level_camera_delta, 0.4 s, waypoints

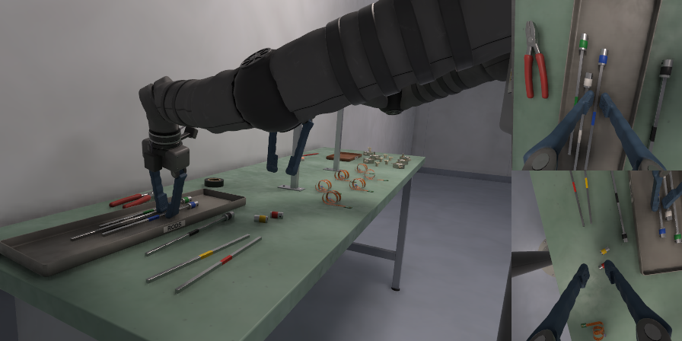R 65 141 815, -15 96 -22, -84 -1 54, 32. L -190 244 806, -5 95 30, 82 21 -53, 13. Camera 1067, 1 18 98, 100 -4 0

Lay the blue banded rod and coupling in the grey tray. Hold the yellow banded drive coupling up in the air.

R493505497506470500500 L508472487500500500500
